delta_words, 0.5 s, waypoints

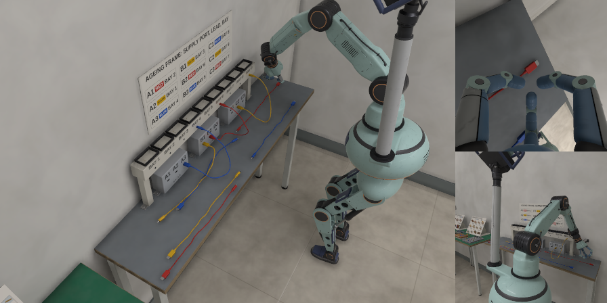R 259 1115 1736, 26 85 46, 96 -27 -6, 21, tips 0 -19 133, 16 9 133, -16 10 133. Base. Camera 1178, 0 69 72, 100 0 0

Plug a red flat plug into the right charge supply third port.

R right 13 down 53 away 20 tipaway 1 tipleft 1 open 1t500499500i499500500m500500500
